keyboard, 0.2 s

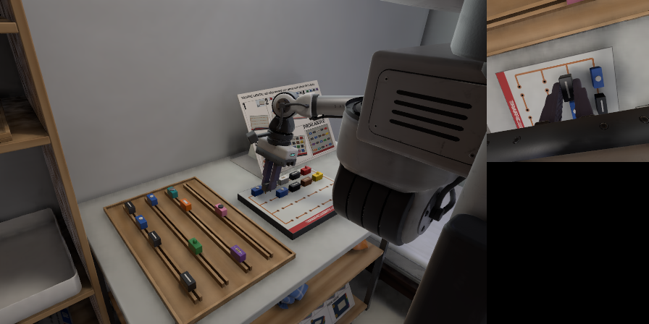R 80 435 733, -16 98 -13, -62 0 78, 17. Base. Camera 522, 1 45 89, 100 -2 0

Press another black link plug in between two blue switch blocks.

> d2 f16 w1 x17
